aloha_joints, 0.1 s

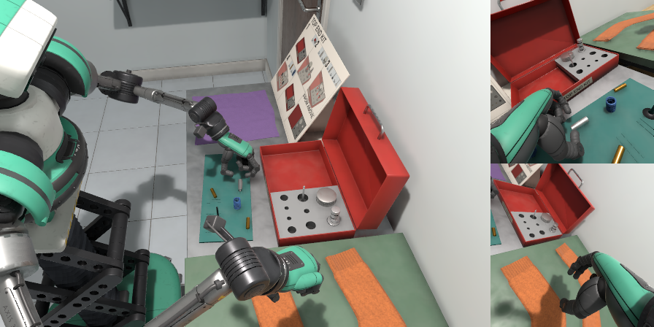R joints 45 58 -15 99 74 -82 -11, 543 -338 192, 0 0 -100, 87 49 0, 45, tips 15 17 125, 24 77 126, 7 77 126, -10 41 66, -22 39 60. L joints 35 45 -41 114 46 -58 38, 494 90 31, -6 -34 -94, -96 27 -3, 20, tips 16 -22 106, 17 -69 107, 6 -44 74, -10 -41 66, -21 -39 59. Torso joints 235. Base. Camera 448 -660 836, 6 71 -70, 99 -12 -3
[0.602, 0.793, -0.720, 1.982, 0.809, -1.005, 0.664, 0.21, 0.016, -0.022, 0.106, 0.017, -0.069, 0.107, 0.006, -0.044, 0.074, -0.010, -0.041, 0.066, -0.021, -0.039, 0.059, 0.791, 1.017, -0.265, 1.724, 1.288, -1.425, -0.186, 0.47, 0.015, 0.017, 0.125, 0.024, 0.077, 0.126, 0.007, 0.077, 0.126, -0.010, 0.041, 0.066, -0.022, 0.039, 0.060, 0.235, 0.000, 0.000, 0.000]

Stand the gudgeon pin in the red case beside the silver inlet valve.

[0.549, 0.768, -0.703, 2.007, 0.673, -1.035, 0.852, 0.18, 0.016, -0.026, 0.105, 0.017, -0.066, 0.106, 0.007, -0.044, 0.073, -0.010, -0.041, 0.065, -0.021, -0.039, 0.058, 0.791, 1.017, -0.265, 1.724, 1.288, -1.425, -0.186, 0.47, 0.015, 0.016, 0.125, 0.024, 0.078, 0.125, 0.007, 0.077, 0.126, -0.010, 0.041, 0.065, -0.021, 0.039, 0.060, 0.235, 0.000, 0.000, 0.000]
